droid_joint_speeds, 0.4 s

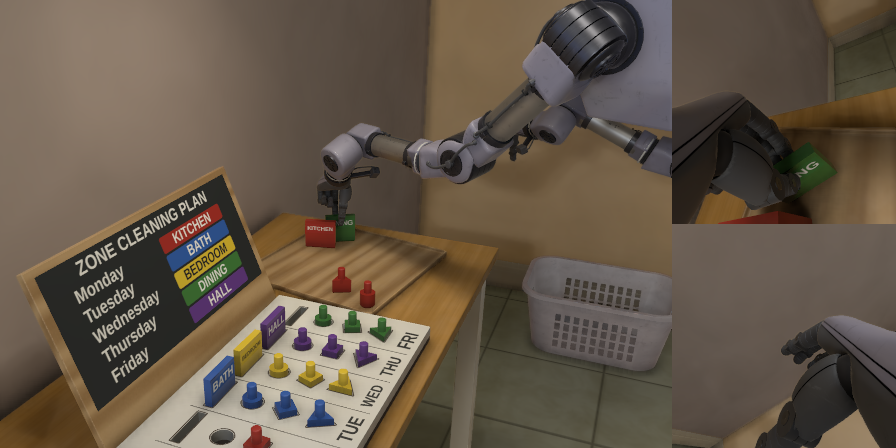R joints -13 18 128 155 49 -160, 482 -303 211, 52 -44 -74, 82 1 57, 96, tips 15 -12 123, 26 105 124, 5 106 125, -16 106 122, -40 102 103. L joints 38 -8 51 17 -59 -41, 656 122 67, 0 0 -100, -77 63 0, 9, tips 15 -34 124, 21 -58 125, 5 -58 125, -11 -40 65, -27 -38 59. Torso joints 569. Base. Camera -487 1361 745, 63 -68 -38, -73 -68 0

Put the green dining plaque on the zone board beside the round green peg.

[0.00, 0.00, 0.00, 0.00, 0.00, 0.00, 0.00, 0.000, 0.000, 0.000, 0.000, 0.000, 0.000, 0.000, 0.000, 0.000, 0.000, 0.000, 0.000, 0.000, 0.000, 0.000, -0.02, -0.01, 0.13, -0.03, -0.11, 0.04, 1.00, 0.002, -0.016, -0.006, -0.001, 0.011, -0.005, 0.000, 0.009, -0.004, 0.000, 0.000, -0.007, 0.000, 0.001, -0.006, 0.000, 0.000, 0.000, 0.000]
